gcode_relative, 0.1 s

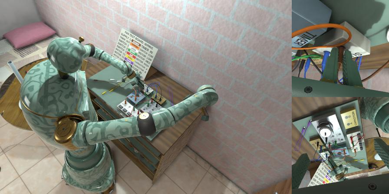R 594 -182 1177, -18 34 -92, -89 -46 0, 110. L 518 292 870, 58 -29 -76, 44 90 -1, 10. Base. Camera 207 -653 1948, 22 60 -77, 96 -26 7

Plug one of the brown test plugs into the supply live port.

T2 G91 G1 X0.0 Y0.0 Z0.0 A0.0 B0.0 C0.0 S0.0
